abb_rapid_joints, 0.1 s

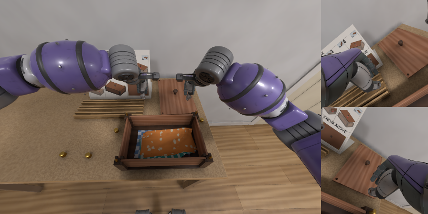R joints 81 38 -52 118 38 -97 59, 523 -123 190, 0 0 -100, 100 -3 0, 17, tips 15 31 124, 21 63 126, 4 63 125, -12 64 122. L joints 113 39 -91 114 52 -79 78, 530 75 191, 0 0 -100, -100 3 0, 18, tips 15 -30 124, 21 -63 125, 4 -63 125, -13 -64 122. Torso joints 441. Base. Head 0 49. Camera 162 0 521, 66 0 -75, 0 -100 0
T_ROB_R: MoveAbsJ [80.8,38.3,-52.1,117.7,37.7,-97.4,58.7], vmax, fine, tool0;
T_ROB_R: g_MoveTo 17.2;
T_ROB_R: Set_thumb [14.9,30.8,124.3];
T_ROB_R: Set_index [21.2,63.2,125.8];
T_ROB_R: Set_middle [3.8,62.7,125.0];
T_ROB_R: Set_ring [-12.3,63.7,121.8];
T_ROB_L: MoveAbsJ [113.0,38.7,-91.3,113.7,51.8,-78.6,77.5], vmax, fine, tool0;
T_ROB_L: g_MoveTo 17.9;
T_ROB_L: Set_thumb [14.9,-29.9,124.4];
T_ROB_L: Set_index [21.0,-62.9,125.2];
T_ROB_L: Set_middle [4.1,-62.8,125.3];
T_ROB_L: Set_ring [-12.6,-63.8,121.5];
Set_torso [440.7];
Set_base [0.0,0.0,0.0];
Set_head [0.0,48.8];

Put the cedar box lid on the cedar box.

T_ROB_R: MoveAbsJ [80.8,38.3,-52.1,117.6,37.7,-97.3,58.7], vmax, fine, tool0;
T_ROB_R: g_MoveTo 17.4;
T_ROB_R: Set_thumb [14.6,30.1,124.6];
T_ROB_R: Set_middle [3.8,62.1,125.5];
T_ROB_R: Set_ring [-12.5,64.5,121.7];
T_ROB_L: MoveAbsJ [113.0,38.6,-91.3,113.5,51.9,-78.5,77.5], vmax, fine, tool0;
T_ROB_L: g_MoveTo 17.8;
T_ROB_L: Set_thumb [14.8,-29.1,124.5];
T_ROB_L: Set_index [21.0,-63.5,125.4];
T_ROB_L: Set_middle [4.1,-63.3,125.4];
Set_base [0.0,0.1,0.0];
Set_head [0.1,48.8];
